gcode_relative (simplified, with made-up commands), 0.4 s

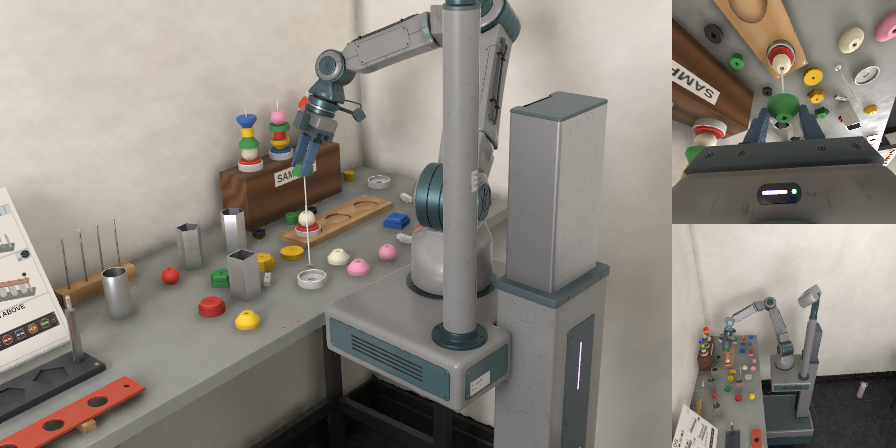R 529 -65 171, 15 39 -91, -93 37 1, 43. Base. Camera -842 1127 789, 67 -63 -39, -70 -71 -5

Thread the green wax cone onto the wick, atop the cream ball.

G91 G1 X-0.9 Y-0.2 Z-40.9 A0.0 B0.0 C0.0 S33.0
